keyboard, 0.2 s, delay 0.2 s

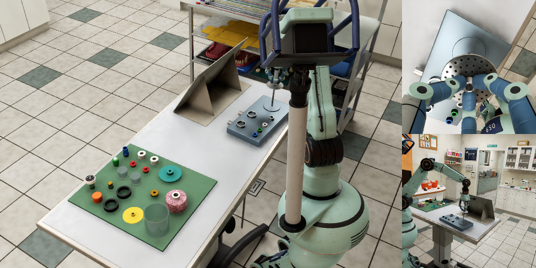R 333 1047 1610, 0 100 0, 77 0 -64, 10, tips 0 -12 147, 12 7 147, -11 7 146. Base. Camera 1225, 0 64 76, 100 0 0

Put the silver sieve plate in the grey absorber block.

> a1 f3 x10
